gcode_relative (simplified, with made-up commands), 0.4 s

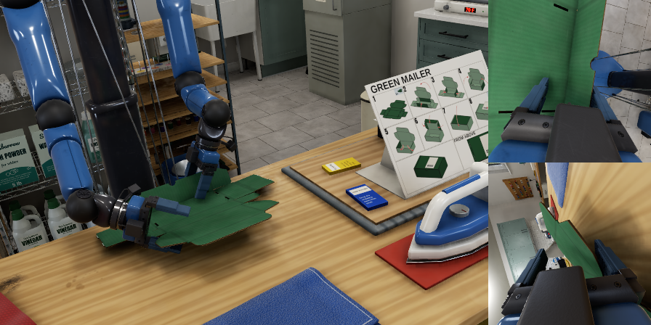R 688 -77 994, 51 79 -34, -18 -29 -94, 94. L 433 60 941, -6 -42 -91, -100 2 5, 79. Base. Camera 1638 -348 1624, -81 38 -44, 47 87 -11

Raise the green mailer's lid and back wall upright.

T1 G91 G1 X0.0 Y0.0 Z0.0 A0.0 B0.0 C0.0 S93.6
T2 G91 G1 X7.2 Y-9.2 Z-12.8 A-0.1 B3.8 C1.5 S79.7
